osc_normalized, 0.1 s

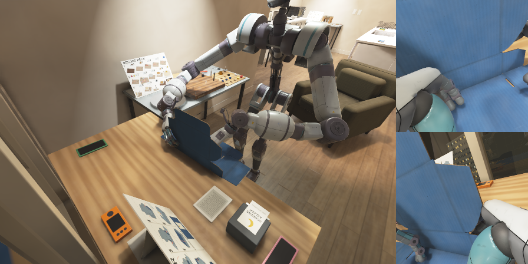R 765 -107 60, -19 79 -58, 97 26 4, 76, tips 21 10 153, 30 107 154, 6 106 155. L 691 45 32, -6 -33 -94, -100 -2 7, 80, tips 21 -8 153, 30 -108 155, 6 -108 154. Base. Camera 1297 519 751, -58 -54 -62, -70 71 4

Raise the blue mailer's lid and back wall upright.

[-0.009, 0.015, -0.018, 0.018, -0.096, -0.032, -0.23, 0.000, 0.000, 0.000, 0.000, 0.000, 0.000, 0.000, 0.000, 0.000, 0.000, 0.000, 0.002, 0.000, 0.000, 0.000, -0.41, 0.000, 0.000, 0.000, 0.000, 0.000, 0.000, 0.000, 0.000, 0.000, 0.000, 0.000, 0.000]
